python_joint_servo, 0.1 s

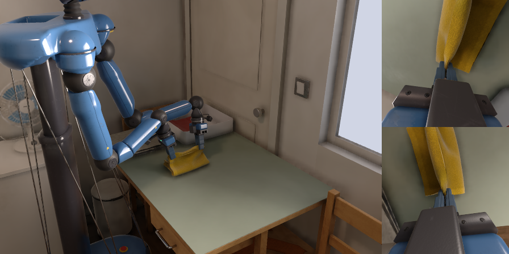R joints -48 4 107 -4 -97 18, 381 92 87, 22 13 -97, 49 -87 -1, 7. L joints 3 13 96 17 -105 -144, 523 178 87, 7 -27 -96, -55 79 -26, 8. Torso joints 717. Base. Camera 442 -1500 949, 2 91 -41, 100 -3 -2
right.servo_j([-0.835, 0.077, 1.866, -0.077, -1.689, 0.307])
right.gripper.move(0.007)
left.servo_j([0.054, 0.221, 1.676, 0.290, -1.829, -2.518])
left.gripper.move(0.008)
torso.move(0.717)
base.move(0.000, 0.000, 0.000)

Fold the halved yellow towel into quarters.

right.servo_j([-0.880, 0.077, 1.835, -0.101, -1.651, 0.349])
right.gripper.move(0.005)
left.servo_j([0.100, 0.191, 1.678, 0.323, -1.799, -2.555])
left.gripper.move(0.004)
